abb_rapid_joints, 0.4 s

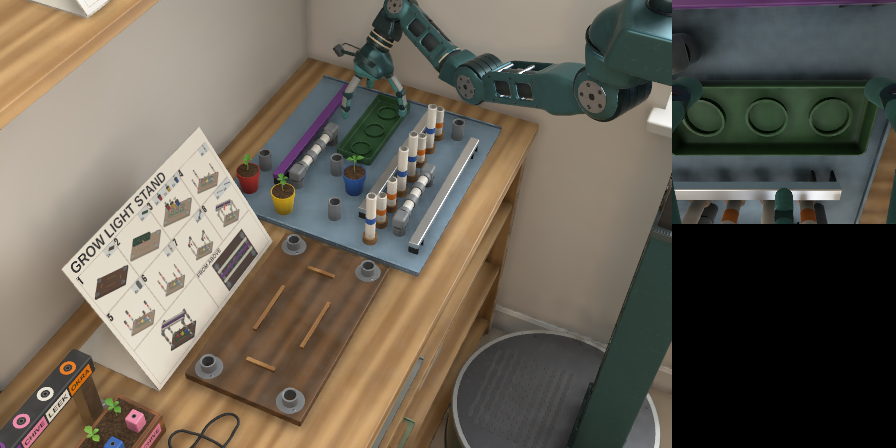R joints 25 56 51 41 -100 105, 625 -178 80, 0 0 -100, -50 -87 0, 139, tips 0 -78 152, 67 39 153, -67 39 153. Torso joints 611. Base. Camera -55 1317 1327, 33 -62 -71, -89 -46 0
MoveAbsJ [25.1,56.5,50.9,40.7,-100.4,105.1], vmax, fine, tool0;
g_MoveTo 138.5;
Set_thumb [0.0,-77.9,152.4];
Set_index [67.0,38.7,152.5];
Set_middle [-67.0,38.7,152.5];
Set_torso [611.4];
Set_base [0.0,0.0,0.0];

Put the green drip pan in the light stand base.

MoveAbsJ [25.0,56.3,50.4,40.5,-99.9,104.7], vmax, fine, tool0;
g_MoveTo 138.9;
Set_thumb [0.0,-78.4,152.7];
Set_index [67.2,39.1,152.4];
Set_middle [-67.2,39.1,152.4];
